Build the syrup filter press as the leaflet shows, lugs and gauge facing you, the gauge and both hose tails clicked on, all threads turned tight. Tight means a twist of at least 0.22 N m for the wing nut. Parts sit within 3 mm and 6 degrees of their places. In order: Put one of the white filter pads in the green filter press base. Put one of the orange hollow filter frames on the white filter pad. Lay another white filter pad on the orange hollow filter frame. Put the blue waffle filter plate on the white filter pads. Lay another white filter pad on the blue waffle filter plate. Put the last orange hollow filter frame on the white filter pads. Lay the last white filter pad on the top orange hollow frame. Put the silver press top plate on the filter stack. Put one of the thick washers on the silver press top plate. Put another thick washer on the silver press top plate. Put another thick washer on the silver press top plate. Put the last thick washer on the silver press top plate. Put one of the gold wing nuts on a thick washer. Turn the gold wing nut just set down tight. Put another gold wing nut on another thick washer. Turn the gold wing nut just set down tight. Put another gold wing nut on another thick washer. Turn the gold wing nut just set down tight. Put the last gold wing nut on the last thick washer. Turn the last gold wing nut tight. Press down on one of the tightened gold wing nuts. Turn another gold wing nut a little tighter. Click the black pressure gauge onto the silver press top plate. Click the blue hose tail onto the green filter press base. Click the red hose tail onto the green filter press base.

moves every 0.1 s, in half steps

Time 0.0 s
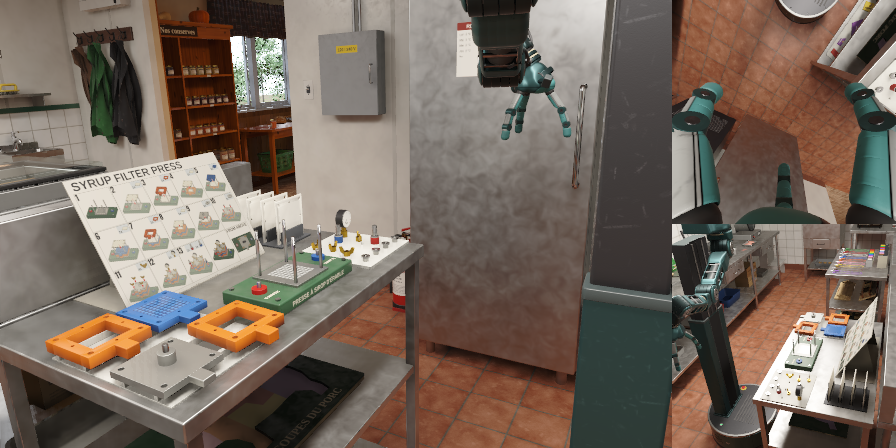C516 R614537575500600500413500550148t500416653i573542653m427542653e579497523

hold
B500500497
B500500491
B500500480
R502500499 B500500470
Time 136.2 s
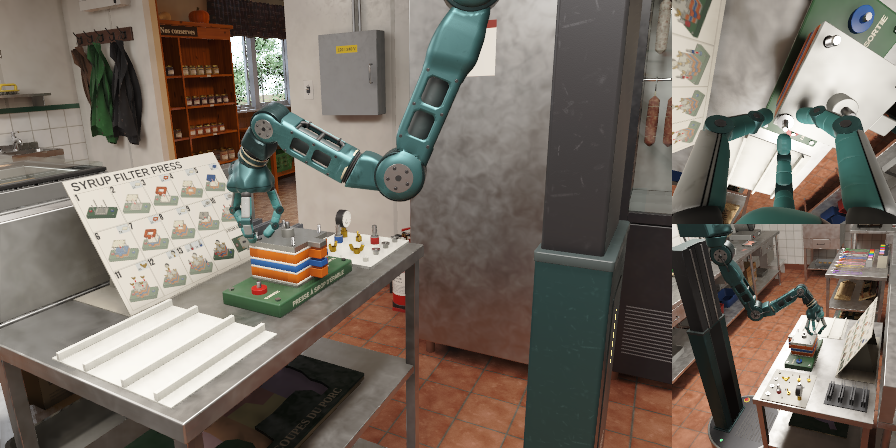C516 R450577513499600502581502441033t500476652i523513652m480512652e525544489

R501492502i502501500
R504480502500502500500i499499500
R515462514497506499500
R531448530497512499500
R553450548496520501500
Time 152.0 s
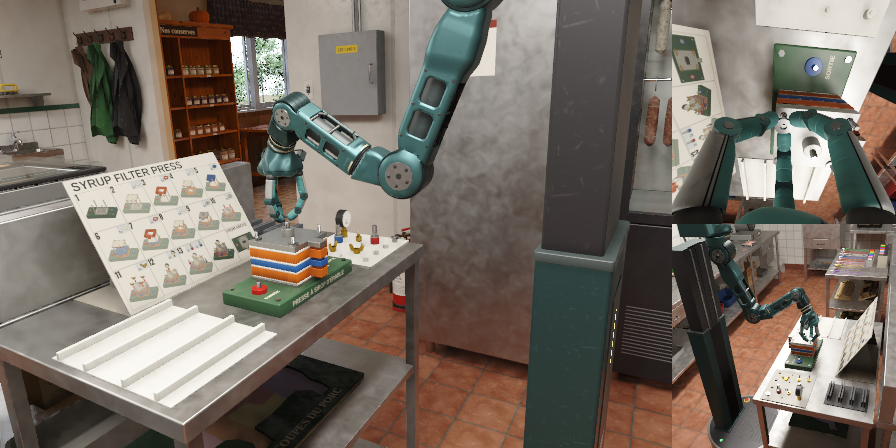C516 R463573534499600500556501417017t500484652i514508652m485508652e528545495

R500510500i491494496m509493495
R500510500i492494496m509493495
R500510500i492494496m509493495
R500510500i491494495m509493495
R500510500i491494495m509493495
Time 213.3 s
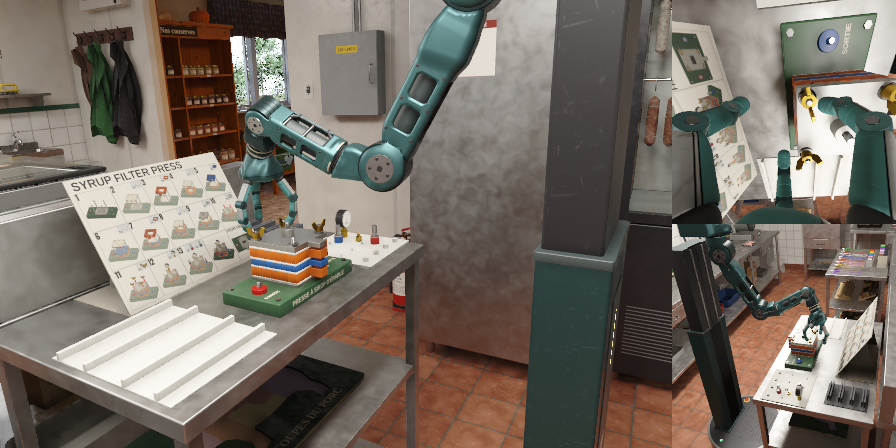C516 R453575532500600500541500409090t500447653i546526652m454527652e519541495

hold
R486500500500508500500
R475500503500518500500
R469500512500528500500
R472500522500538500500
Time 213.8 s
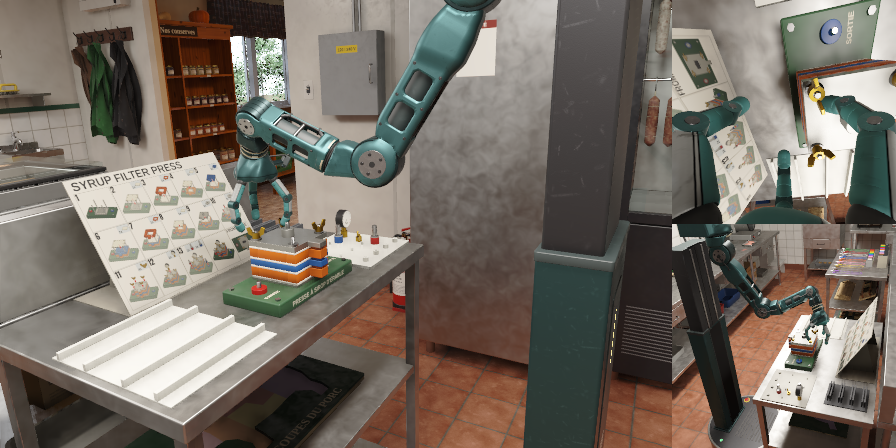C516 R449575533500600500530500405094t500447653i550529652m454527652e514538496

R475500534501546502500
R478500545501550502500i491495501
R484500550501550502500i487493501
R492500555501548502500i482489501
R496500554501540502500i476486501
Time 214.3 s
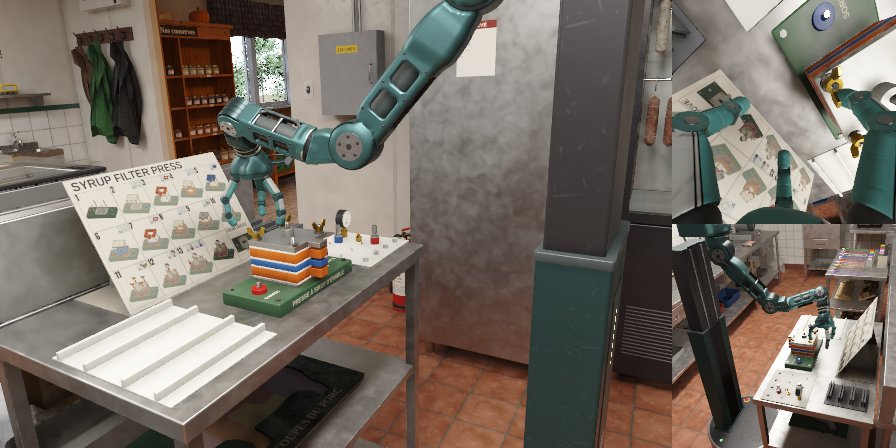C516 R447575542501600499487499401104t500447653i564537651m454527652e504530502

R498498550502532503500i471483501
R496498539502518503500i466480500
R494498531i461478499
R492498527i457475498
Ri454473496
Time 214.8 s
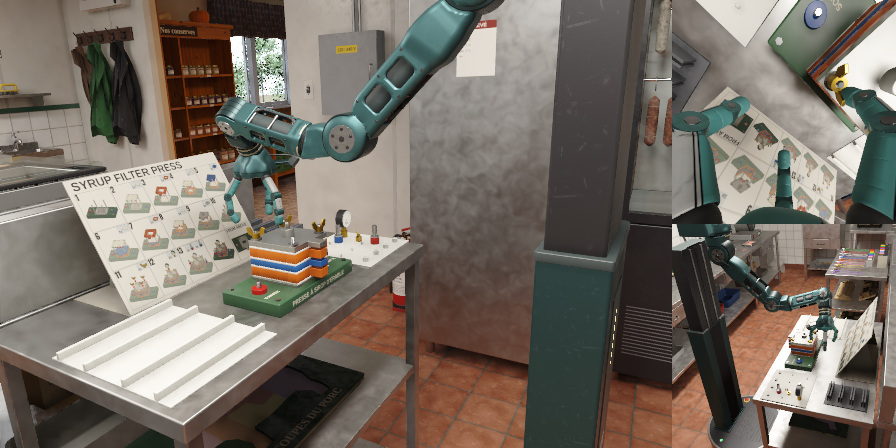C516 R448576545501600499471499404105t500447653i566538650m454527652e502528505

Ri451472495
Ri449470493
Ri448470492
Ri448470492
hold
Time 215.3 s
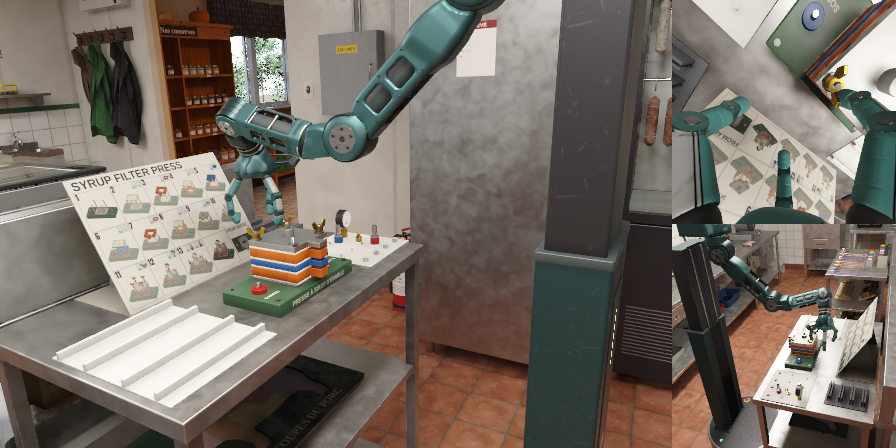C516 R448576544501600499470499405102t500447653i562536651m454527652e502528505

R487498531
hold
R483498536
R481498543
R482498544
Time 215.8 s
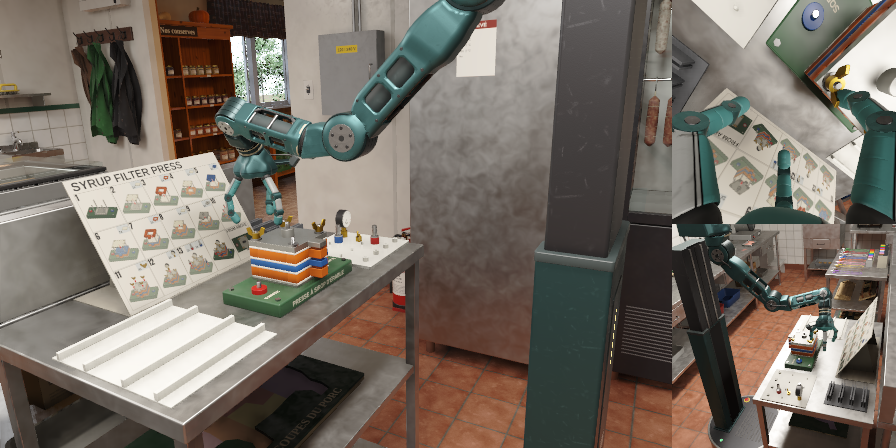C516 R448576545501600498470499405102t500447653i561535651m454527652e501527505

hold
hold
hold
hold
hold
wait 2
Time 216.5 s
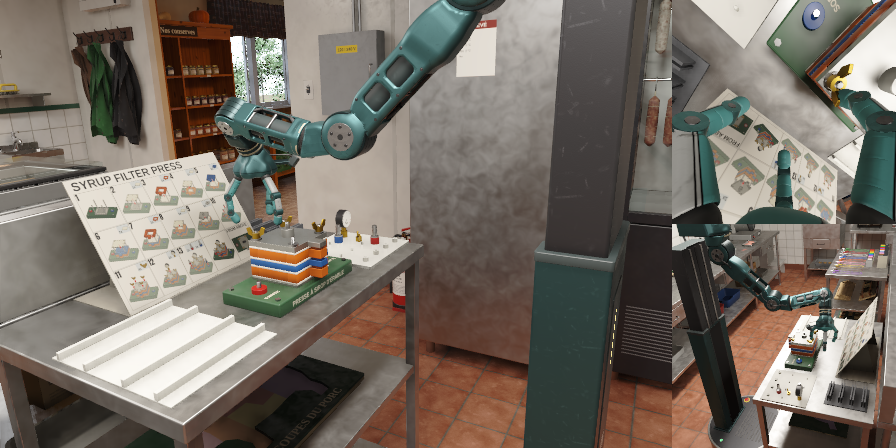C516 R448576545502600498470499405102t500447653i562536651m454527652e501527506

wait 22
R487496531t500498500i481489503m503498500
R489494520t500504500i493496502m508495500
R494494499t500507500i496498501m510494500
R503492476i497498501m510494500
R511478463t500509500m510494500
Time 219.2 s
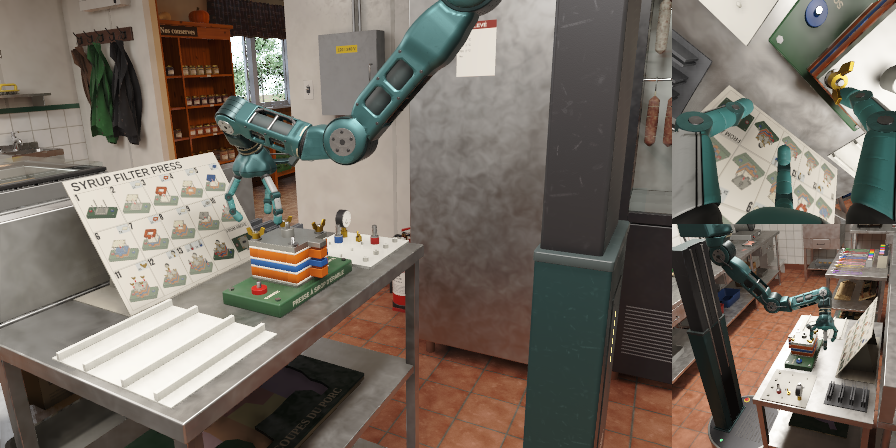C516 R447575544500600500471500404093t500452653i563536652m463521652e503530503

R519466467499498498500t500511500i499500501m510494500
R535462495497506495500t500511500m510494500
R552466532495512493500t500512500m510494500
R573488566494520492500t500513500m510494500
R591510583494524492500t500513500m510494500
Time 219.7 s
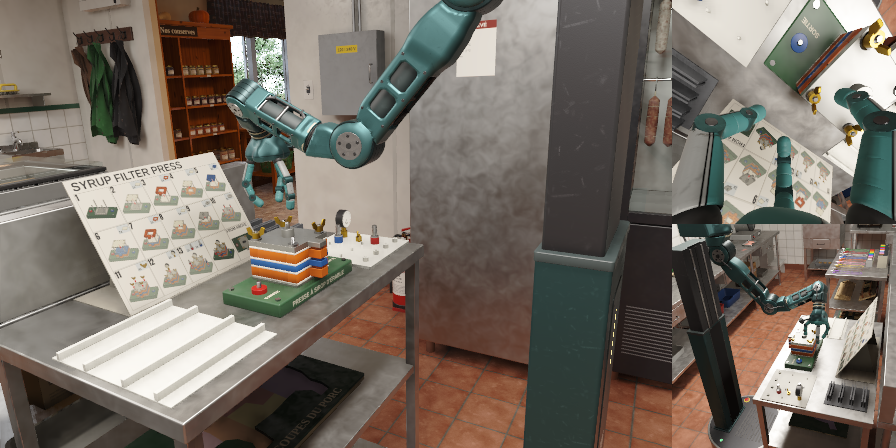C516 R459567546503600497464499407070t500469653i562536652m477513653e507531506

R601530586498526494500t500513500m505497500
R602538580501528497500t500506500m504498500
R601544576503528498500t500501499i499499500
R600546574504526499500t500510495i481489501m516491492
R597554574504524499500t500502500i498499500m501499500
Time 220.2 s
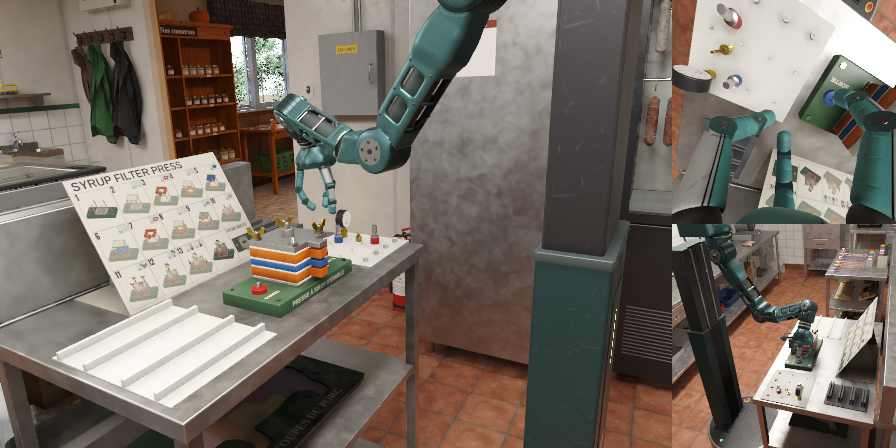C516 R485577568505600496442499419053t500481651i559534653m486508652e520536514

R595558573506524501500i497498500
R584564566507524503500i498499499
R574568554506522505500i492495499
R551558535505514507500i491495499
R529540521503510505500i490494500
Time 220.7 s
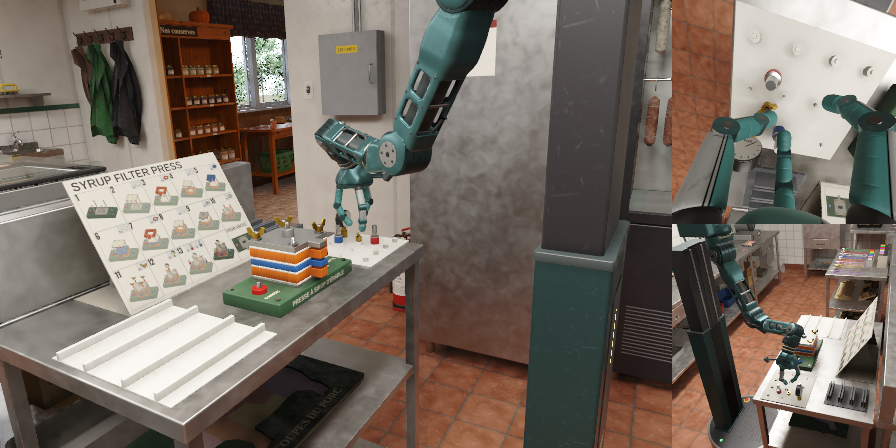C516 R506593583500600499427500431045t500482652i549528652m485509653e530539518

R512520511i489494500
Ri489494500
R500500500i490494500
R499500498i490494500
Ri490494500
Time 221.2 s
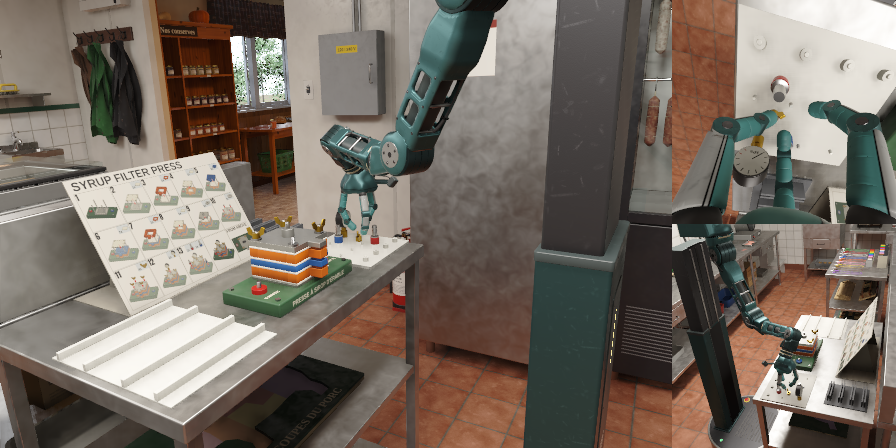C516 R507596585500600500426500433034t500482652i534520652m485509653e531539518

Ri490494500
Ri490494500
Ri490494500
Rt500504499i492495499m504498498
Rt500519490i479488488m523487485
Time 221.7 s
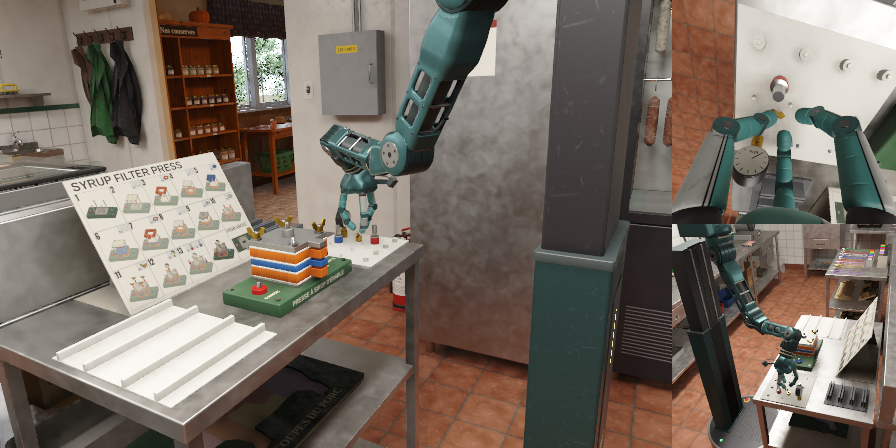C516 R507596585500600500426500433022t500482652i520511652m485509652e531539518

R502498499t500499500i499499500m499501500
Rt500498501i499499501m499501501
Rt500491504i506503505m489506505
R500502500
Ri501501501
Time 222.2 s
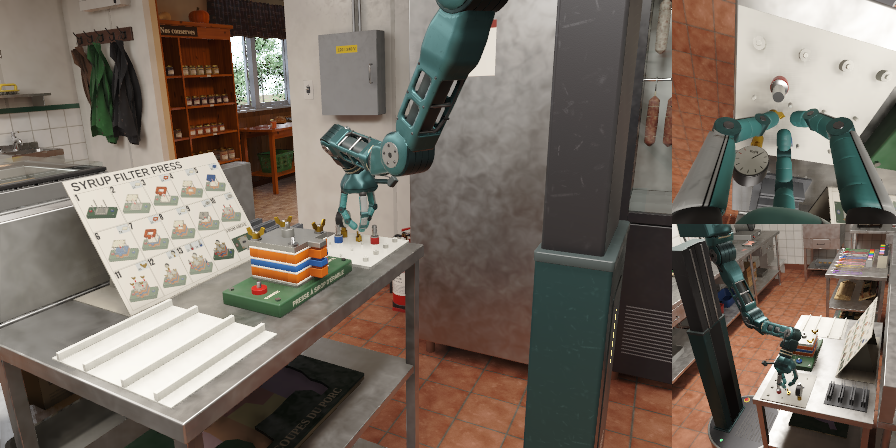C516 R508596584500600500426500433018t500483652i515509652m486508651e531539518

Rm498501501
R500504500
R500510500500502500500
R500518500502504499500
R498524501502504499500
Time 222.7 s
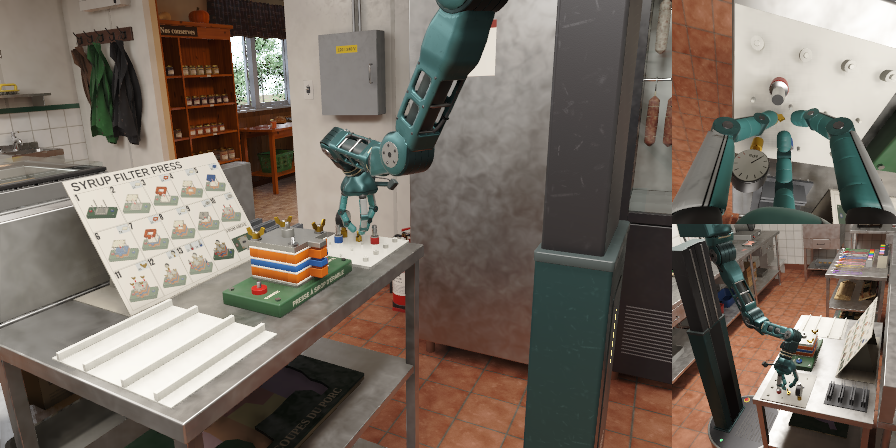C516 R508598585500600500425500434020t500482652i516509652m484509652e531539518

R500522500500504500500
R500516500
R501508502
hold
R500500500
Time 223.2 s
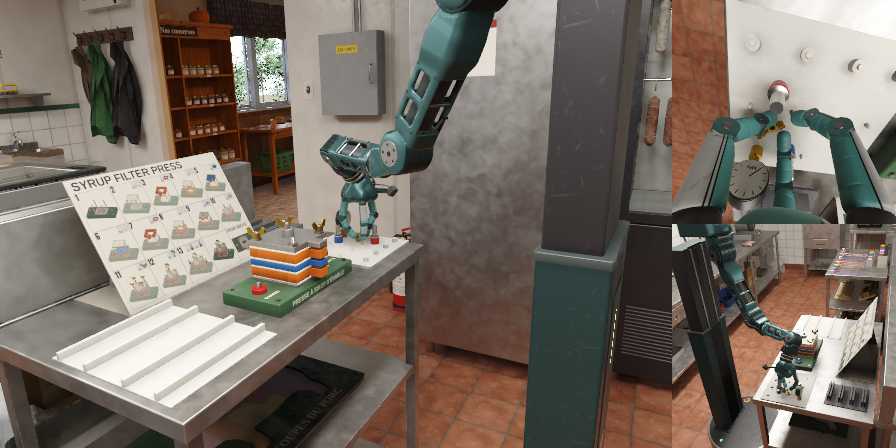C516 R508602585500600500424500435020t500482652i516509652m484509652e531538519

hold
hold
Rt500505500i496498500m504498500
R500502500
Rt500505500m504498500
Rt500505500i496498500m504497500
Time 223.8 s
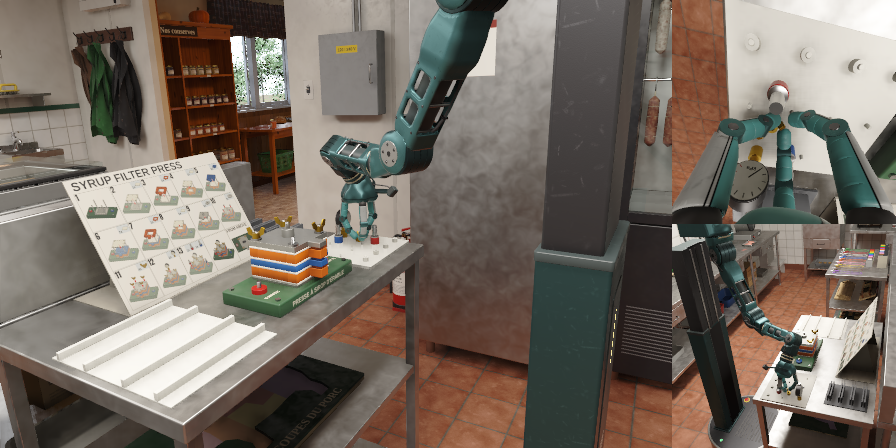C516 R508602585500600500424500435011t500487652i512507652m488507652e531538519

Rt500505500i496498500m504498500
Rt500505500i496498500m504497500
Rt500505500i496498500m505497500
Rt500500499i496498500m500500499
Rt500499499i496498500m500500499
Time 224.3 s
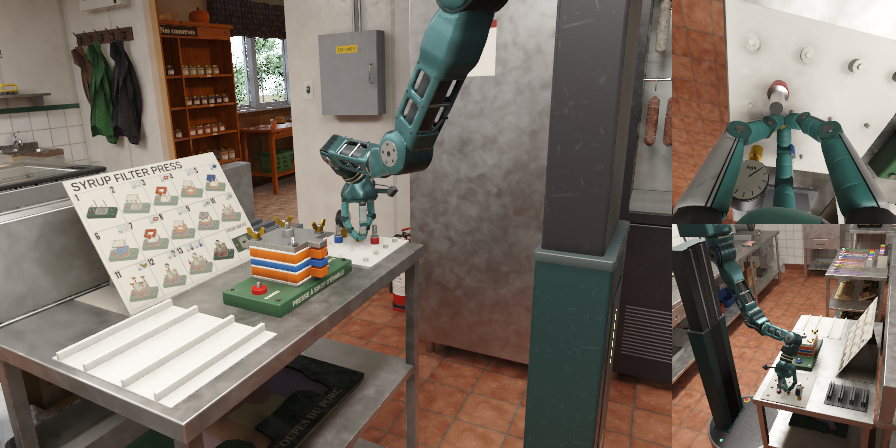C516 R508602585500600500424500435004t500490653i508505653m490506653e531538519

R500500500t500505498i497498498m506497497
R500494500t500509497i494497496m510494495
R498486497m511494495
R491478484t500508496i494497496
R484474470501498502500
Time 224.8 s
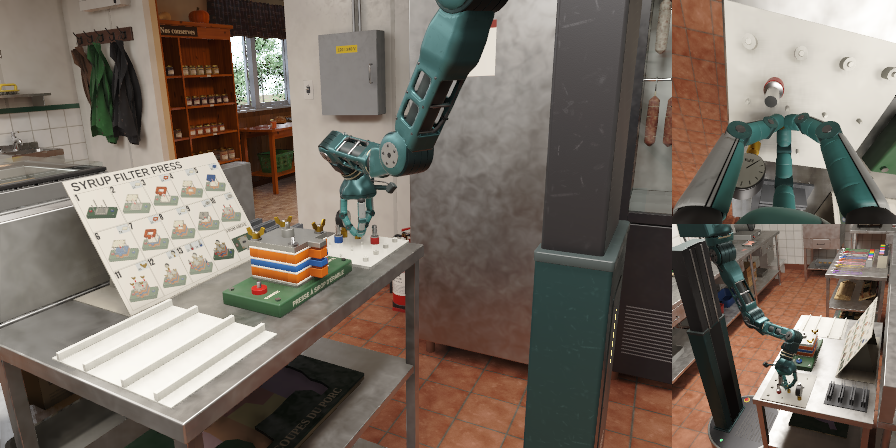C516 R506598583500600500424500435001t500492653i507504652m491505653e531539518

R478488457t500508496m509494495
R475506454500500500500i494496496m510494495
R483518468499502498500m510493494
R493520486m510493494
R498516497t500509496m510493494
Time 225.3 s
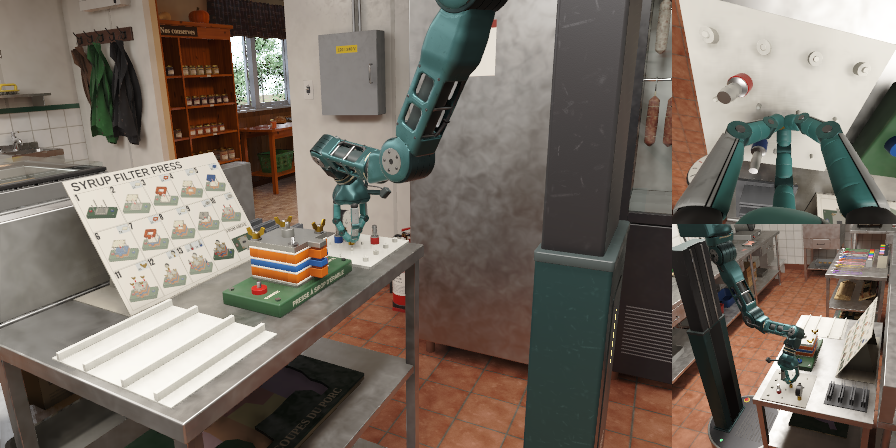C516 R502601575500600500424500435001t500492653i507504652m491505653e531541512

R500510500i493496496m510493494
Rm510493494
Rt500509495m511492493
Ri492495495m511492493
Rm511492493
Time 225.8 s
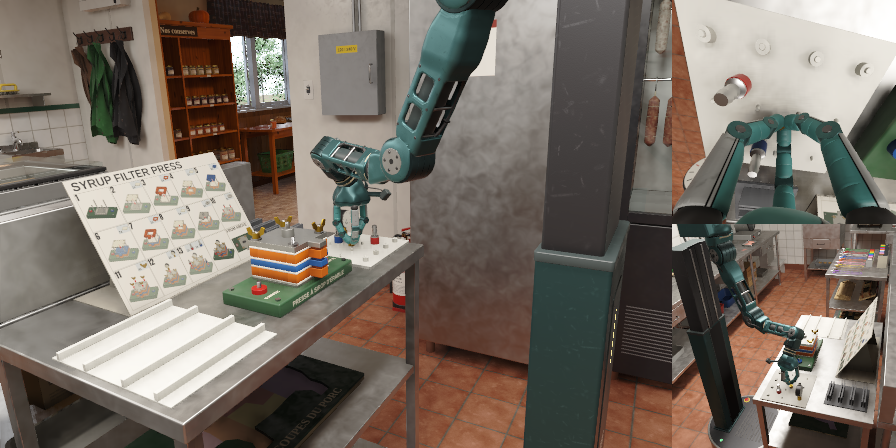C516 R502602575500600500424500435001t500492653i507504652m491505653e531541512

Rt500507496i494496496m508494495
R500502500t500503499i498499499m503498499
Rt500499500i501500500m499500500
Rt500499500i501501500m499501500
Rt500498500i502501500m498501500
Rt500498500i502501500m498501500
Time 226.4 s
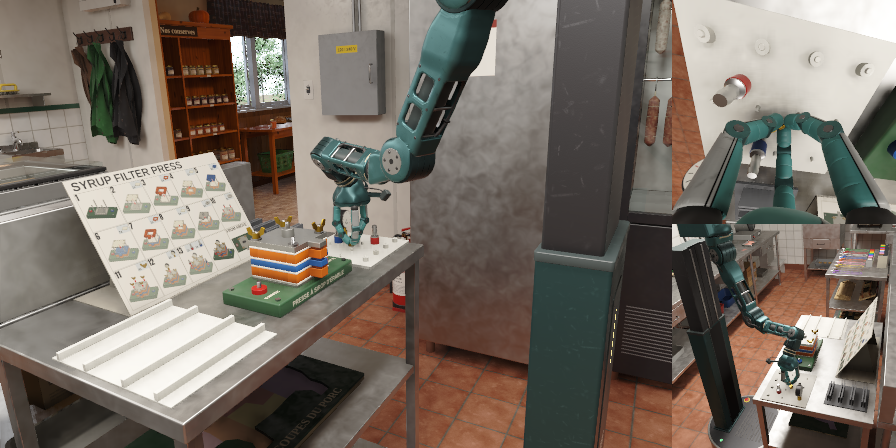C516 R502602575500600500424500435005t500490653i508505652m489506653e531541512

Rt500494499i505503500m495503499
Rt500492499i507504500m494503499
Rm496502499
hold
Rt500498500i503502500m498501500
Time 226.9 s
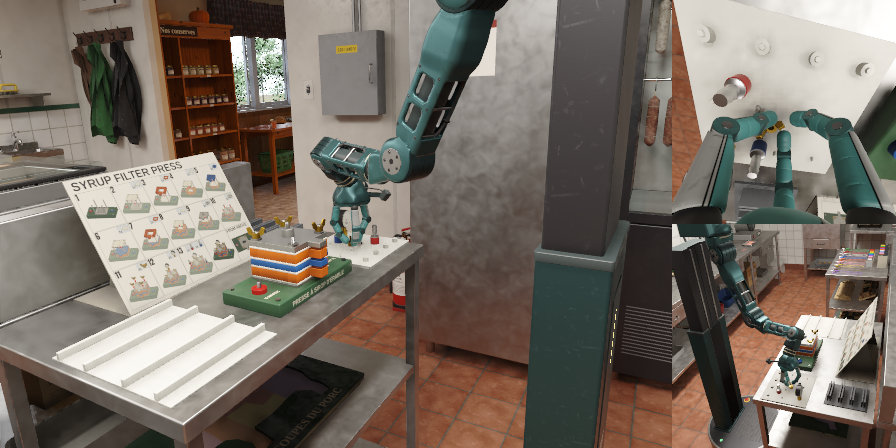C516 R502602575500600500424500435020t500482652i515509652m484509652e531541512

R500490500t500494500i506503500m495503500
R500480500500496500500
R498470504500482500500
R498468508500468500500
R499476516500450500500
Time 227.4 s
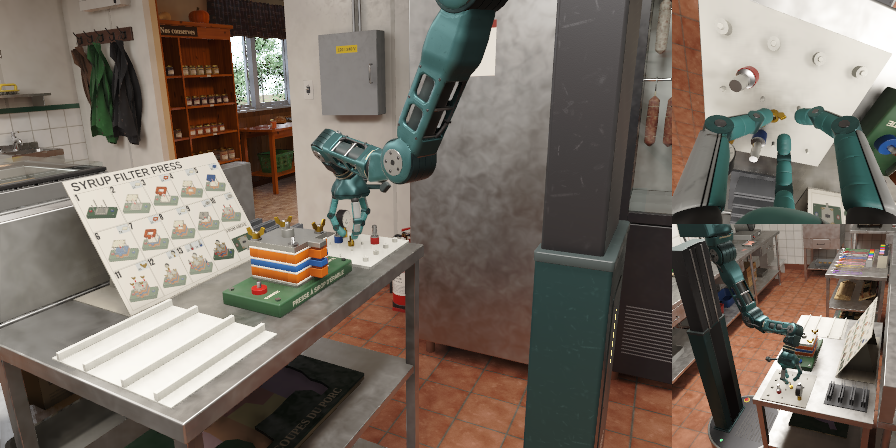C516 R502596576500600500432500427031t500476652i520512652m480512652e532542511

R498490521499438498500
R496500519500446500500
R497504514500462500500
R500504507500480500500
hold
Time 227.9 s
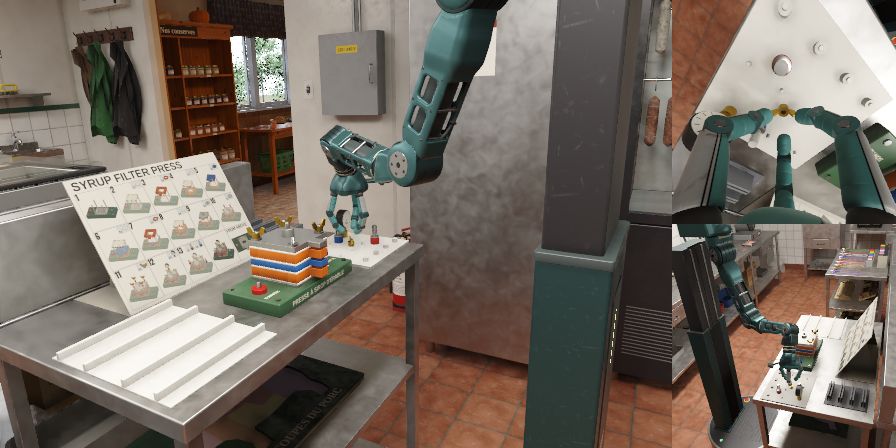C516 R501595580500600500466500406032t500476652i521512652m479512652e534543510

hold
hold
R500506500501502502500
R500514500501504502500
R502524499500506500500
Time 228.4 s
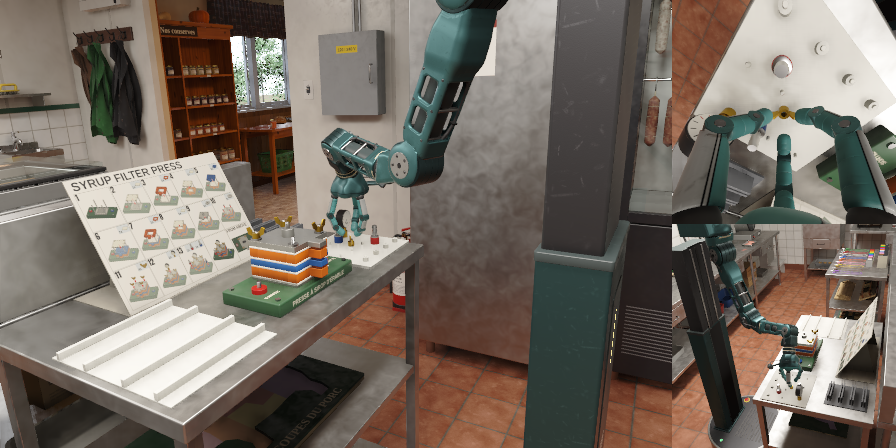C516 R501598580500600500465500407032t500476652i521512652m479512652e535543510

R500528500500506500500
R498528501
R500526500
R500518500
R502510499
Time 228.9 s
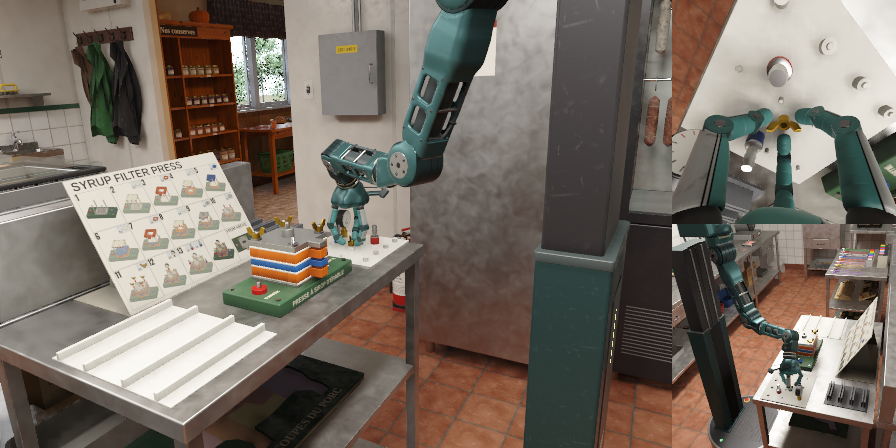C516 R501604580500600500463500407032t500476652i521512652m479512652e534543510

hold
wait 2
R500502500t500502500i499499500m502499500
Rt500505500i497498500m504498500
hold
Rt500505500i497498500m504498500
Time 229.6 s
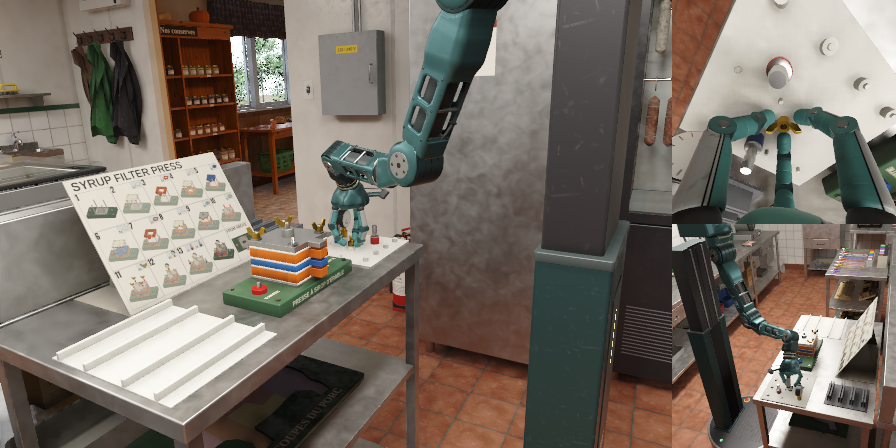C516 R502604580500600500463500407025t500480652i519511652m482510652e534543510

Rt500505500i497498500m504498500
Ri497498500m504498500
Rt500505500i497498500m504498500
Rt500505500i496498500m502499500
Rt500499500i496498500m500500499
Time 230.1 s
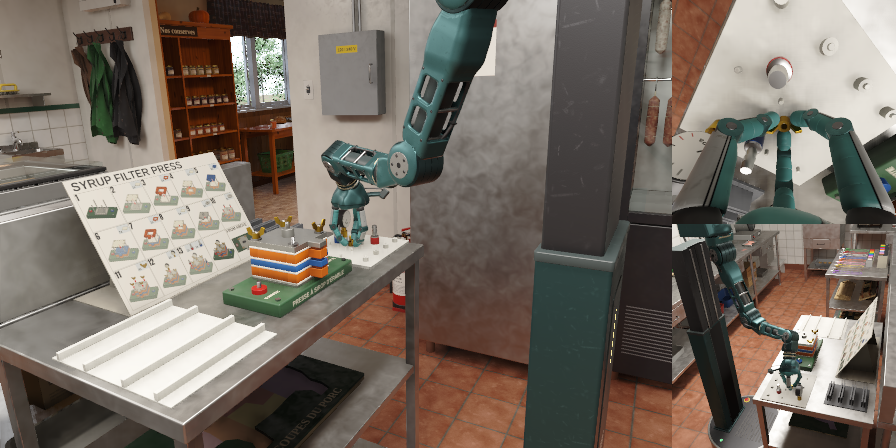C516 R502604580500600500463500407016t500485653i515509652m485509653e534543510

Ri496498500m500500499
Ri496497500
Ri495497500
R500490500t500502499i498499499m503499499
R499478498t500506498i495497496m507496497
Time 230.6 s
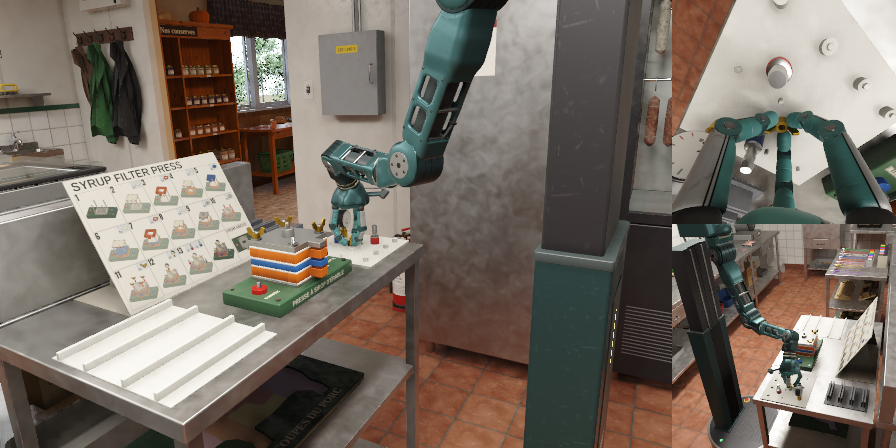C516 R502604580500600500463500407015t500483653i510506653m484509653e534543510

R494462487500492500500
R485448471500482500500t500504498m506497497
R471436444499468498500t500505498m506496497
R461434420499454498500i495497497m507496496
R454432403499444498500t500507497i494496497m508495496
